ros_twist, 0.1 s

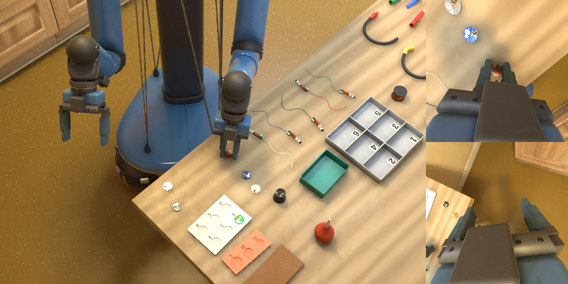R 511 -284 938, 63 -10 -77, -30 -95 -12, 94. L 518 90 817, 31 -9 -95, -28 -96 0, 25. Camera 1318 -63 2156, -53 7 -85, 11 99 2

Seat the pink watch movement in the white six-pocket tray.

right_twist: {linear: {x: 0.000, y: 0.000, z: 0.000}, angular: {x: 0.00, y: 0.00, z: 0.00}}
right_gripper: {position: 0.094}
left_twist: {linear: {x: 0.079, y: -0.011, z: 0.055}, angular: {x: 0.00, y: 0.05, z: 0.04}}
left_gripper: {position: 0.020}
